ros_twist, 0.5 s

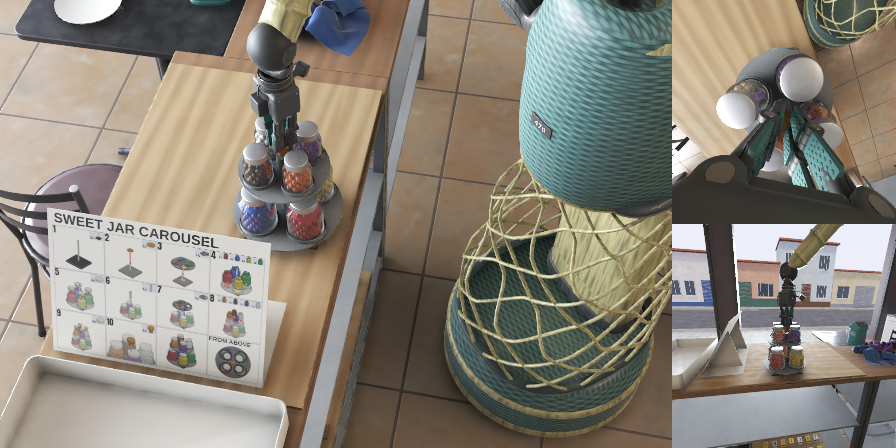R 642 -237 1058, 1 1 -100, -8 100 1, 12. Base. Camera 1120 879 2388, -28 -53 -80, -87 50 -3

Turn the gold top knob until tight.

twist: {linear: {x: -0.001, y: -0.001, z: 0.000}, angular: {x: 0.02, y: 0.01, z: -2.00}}
gripper: {position: 0.012}
cmd_vel: {linear: {x: 0.000, y: 0.000}, angular: {z: 0.000}}
